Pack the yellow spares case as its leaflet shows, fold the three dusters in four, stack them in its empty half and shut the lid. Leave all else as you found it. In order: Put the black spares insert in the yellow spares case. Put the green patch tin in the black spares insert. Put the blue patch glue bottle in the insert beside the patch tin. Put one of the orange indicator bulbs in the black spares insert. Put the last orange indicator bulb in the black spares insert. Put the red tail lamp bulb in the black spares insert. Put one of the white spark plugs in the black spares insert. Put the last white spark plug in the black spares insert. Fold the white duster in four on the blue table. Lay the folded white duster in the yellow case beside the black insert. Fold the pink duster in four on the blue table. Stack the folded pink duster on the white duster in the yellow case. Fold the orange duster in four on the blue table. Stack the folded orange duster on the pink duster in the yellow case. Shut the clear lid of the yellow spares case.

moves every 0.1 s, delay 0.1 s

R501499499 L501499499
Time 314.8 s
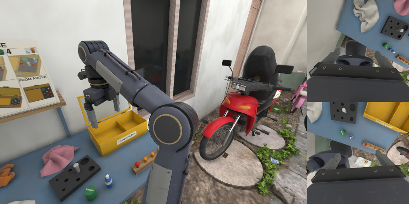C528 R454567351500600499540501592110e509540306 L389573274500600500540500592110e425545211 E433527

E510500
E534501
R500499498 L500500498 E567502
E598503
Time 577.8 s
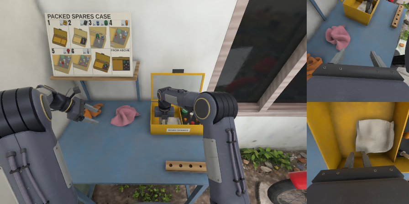C542 R513656378500600500600500499025e541561315 L426621361560577522534500406079e432541291 E500541

R501508498501500499500
R500516497501500497500
R500520497500500497500
R500518498500500497500
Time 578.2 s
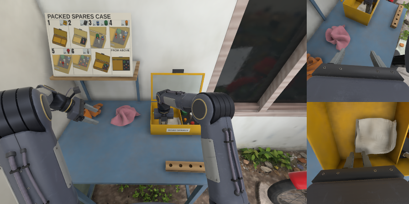C542 R513662378503600500600497499025e539563316 L426621361560577522534500406079e432541291 E500541

R501513498
R500507498
R501504499
R501504499
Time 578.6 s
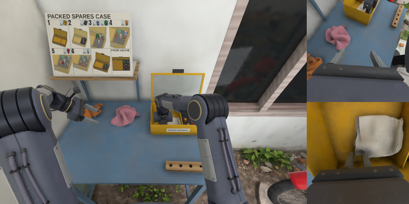C542 R513666377505600500600495499025e538565317 L426621361560577522534500406079e432541291 E500541

R501504499
R500504499
R500503499
R501502499
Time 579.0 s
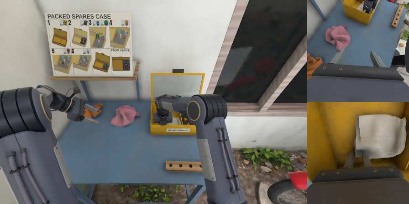C542 R513668378505600500600495499025e537565318 L426621361560577522534500406079e432541291 E500541

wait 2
R501501499500500500496
R502501499500500500491
R503501499
R505501499500500500475
R504501499
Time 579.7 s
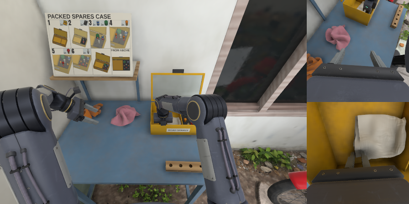C542 R514668378505600501600495499010e538565318 L426621361560577522534500406079e432541291 E500541

R503501499
R504501498
hold
hold
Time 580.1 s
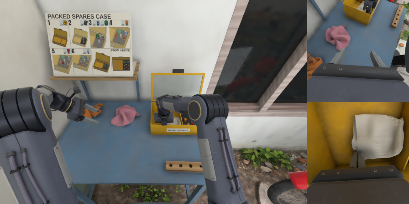C542 R515668378505600501600495499002e538565318 L426621361560577522534500406079e432541291 E500541

hold
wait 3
R502498499
R502493500
R502487501
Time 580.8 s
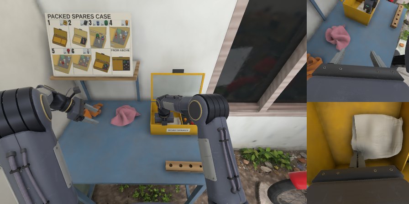C542 R515667378505600500600495499002e539564317 L426621361560577522534500406079e432541291 E500541

R501483500
R501482500
R501482500
R501482501
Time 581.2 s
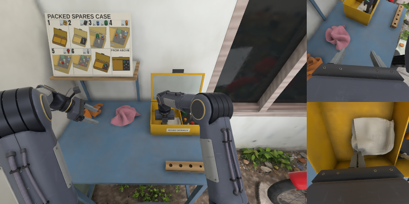C542 R516660378505600500600495499002e540561315 L426621361560577522534500406079e432541291 E500541

R501483501
R501486500
R501491499
hold
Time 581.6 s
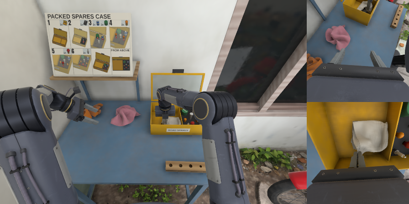C542 R516654379505600500600495499002e540559314 L426621361560577522534500406079e432541291 E500541

hold
hold
R500492499500498500500
R500484498500496501500
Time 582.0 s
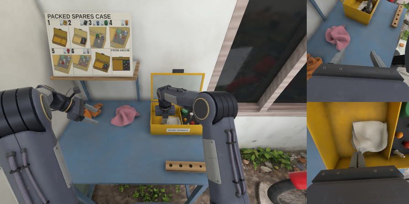C542 R516653379505600500600495501002e540559313 L426621361560577522534500406079e432541291 E500541

R500477498501494501500
R500471498501492501500
R499468497501492501500
R500468497501492502500
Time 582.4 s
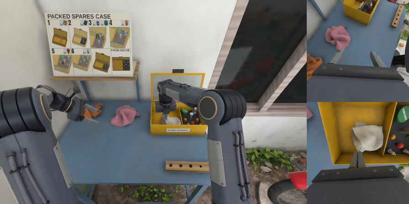C542 R515641378503600502599496511002e543554309 L426621361560577522534500406079e432541291 E500541

R500468497501491502500
R500468498501491501500
R499469498501491501500
R498468497501491501500
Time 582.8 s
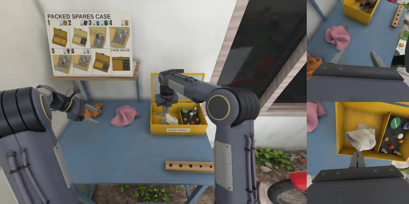C542 R515627377501600504597498524002e546550305 L426621361560577522534500406079e432541291 E500541

R497466494502489500500
R496466492503488499500
R495466490503487499500
R495466490502487499500
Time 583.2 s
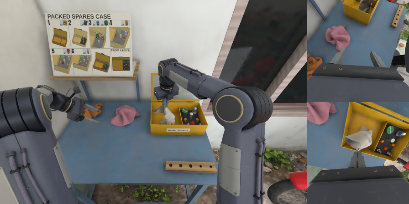C542 R513612375500600508591496541002e547546299 L426621361560577522534500406079e432541291 E500541

R495466491502488498500
R495465491503487498500
R495465491503487499500
R495465491502487499500
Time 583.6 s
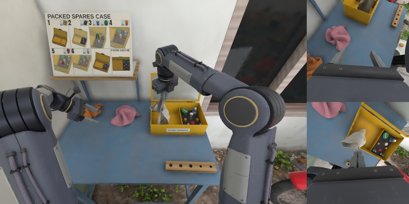C542 R510597371500599512581493558002e548542295 L426621361560577522534500406079e432541291 E500541

R495466490502487499500
R494467489502487499500
R491472485502486499500
R487480481501484499500
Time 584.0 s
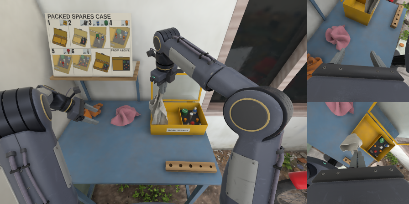C542 R507584366499599515568490573002e548540291 L426621361560577522534500406079e432541291 E500541

R485482478501484499500
R484483477500484499500
R484483477500484499500
R485483478500484499500
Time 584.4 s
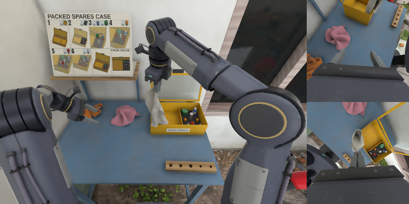C542 R500576357497599515547488587002e547538287 L426621361560577522534500406079e432541291 E500541

R485483478500484499500
R485484479500485499500
R487490481500487500500
R489496483500489501500
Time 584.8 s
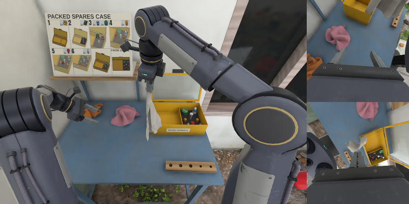C542 R493570348495599515526487596002e547537285 L426621361560577522534500406079e432541291 E500541

R489499484500489501500
R488500484500489501500
R488500484500490501500
R490499484499491500500
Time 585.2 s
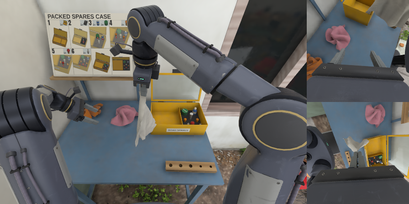C542 R487570342491599513511488599002e547536283 L426621361560577522534500406079e432541291 E500541

R492499487499492500500
R495499492500495501500
R498499495
R501500497500499500500
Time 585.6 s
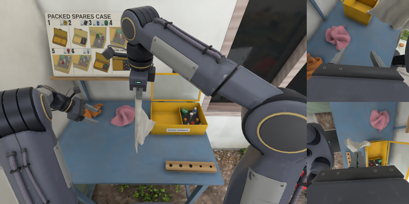C542 R485570338490599512503488599002e547535282 L426621361560577522534500406079e432541291 E500541

R501500499
hold
R501499499
hold
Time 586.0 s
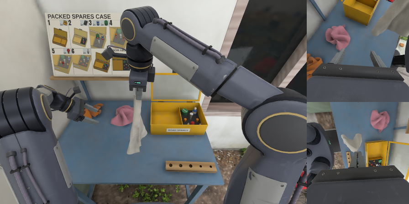C542 R485570338490599512502488599002e547536282 L426621361560577522534500406079e432541291 E500541

hold
hold
hold
hold
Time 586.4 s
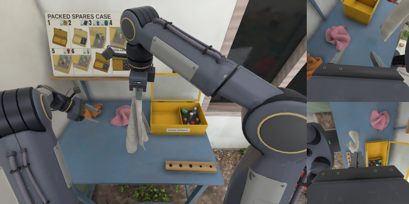C542 R485570338490599512502488599002e547535282 L426621361560577522534500406079e432541291 E500541

hold
hold
hold
hold
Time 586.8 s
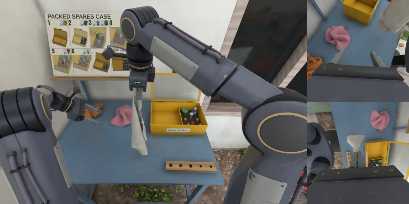C542 R485570338490599512502488599002e547535282 L426621361560577522534500406079e432541291 E500541

hold
hold
hold
hold
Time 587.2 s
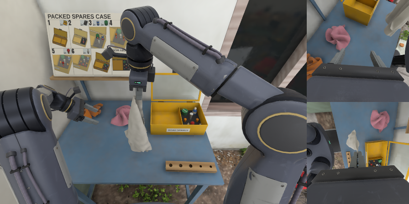C542 R485570338490599512502488599002e547535282 L426621361560577522534500406079e432541291 E500541

hold
hold
hold
hold
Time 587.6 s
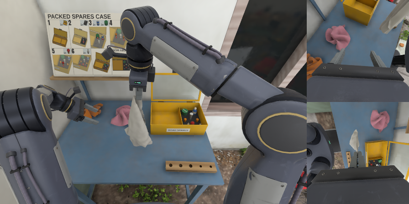C542 R485570338490599512502488599002e547535282 L426621361560577522534500406079e432541291 E500541

hold
hold
hold
hold
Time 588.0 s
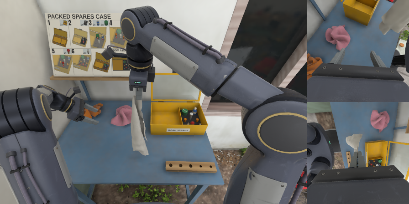C542 R485570338490599512502488599002e547535282 L426621361560577522534500406079e432541291 E500541

hold
hold
hold
hold
